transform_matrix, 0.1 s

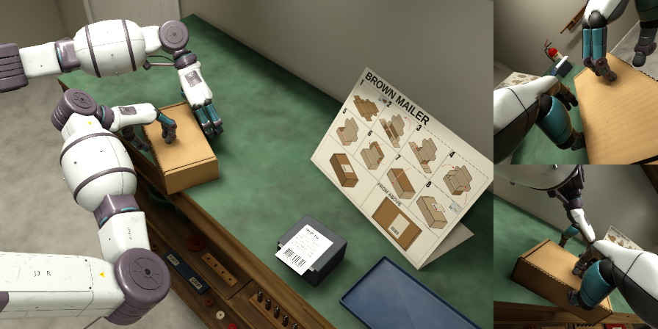R 717 24 933, 27 -10 -96, 90 -32 28, 40, tips 21 28 153, 30 88 154, 6 89 154. L 872 0 912, 12 -16 -98, 26 96 -13, 69, tips 23 -13 154, 30 -103 155, 6 -102 155. Base. Camera 243 -848 1866, 46 50 -73, 73 -69 -1
right matrix: 0.332 0.905 0.266 0.717 0.943 -0.317 -0.098 0.024 -0.005 0.283 -0.959 0.933; gripper: 0.040; thumb: 0.021 0.028 0.153; index: 0.030 0.088 0.154; middle: 0.006 0.089 0.154
left matrix: -0.959 0.256 0.118 0.872 0.236 0.958 -0.163 0.000 -0.155 -0.128 -0.980 0.912; gripper: 0.069; thumb: 0.023 -0.013 0.154; index: 0.030 -0.103 0.155; middle: 0.006 -0.102 0.155
base: 0.000 0.000 0.000

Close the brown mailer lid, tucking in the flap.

right matrix: 0.331 0.906 0.264 0.716 0.944 -0.317 -0.095 0.024 -0.002 0.280 -0.960 0.931; thumb: 0.021 0.027 0.154; index: 0.030 0.089 0.154; middle: 0.006 0.086 0.154
left matrix: -0.959 0.256 0.119 0.872 0.235 0.958 -0.164 0.000 -0.156 -0.129 -0.979 0.913; thumb: 0.021 -0.013 0.154; middle: 0.006 -0.103 0.155
